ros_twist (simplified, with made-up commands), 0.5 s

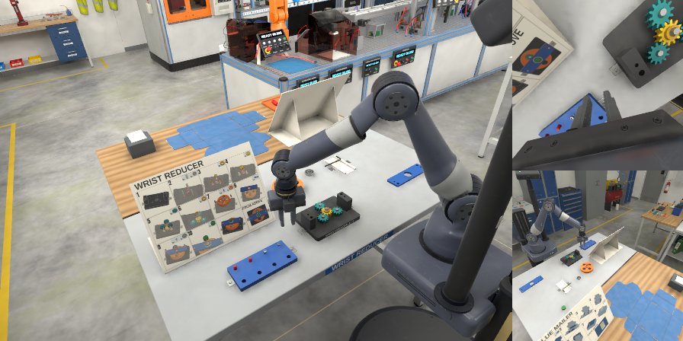R 385 360 82, 0 -1 -100, -37 -93 1, 24. Base. Camera -298 797 834, 74 -37 -56, -49 -87 -8

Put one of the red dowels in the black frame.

twist: {linear: {x: -0.028, y: 0.230, z: -0.026}, angular: {x: -0.01, y: 0.01, z: 0.18}}
gripper: {position: 0.024}
cmd_vel: {linear: {x: 0.000, y: 0.000}, angular: {z: 0.000}}
